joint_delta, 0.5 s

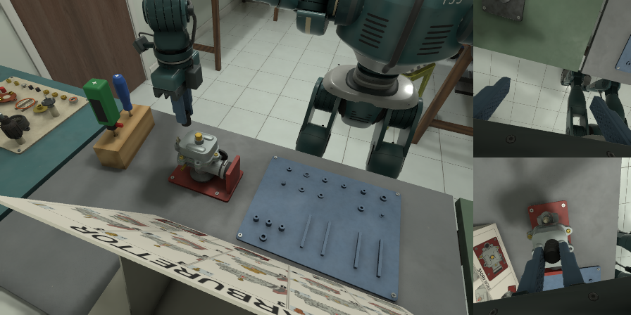R joints 113 68 -107 95 -81 94 -67, 454 -397 185, 0 1 -100, -100 -5 0, 21. L joints 140 77 -108 114 -66 114 -140, 331 366 307, 0 0 -100, 0 -100 0, 110. Torso joints 353. Base. Camera 861 -113 563, -63 -25 -73, -37 93 0

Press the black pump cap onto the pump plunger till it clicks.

R493505457461491460488479 L501499501498501501500500 T499 B500500500
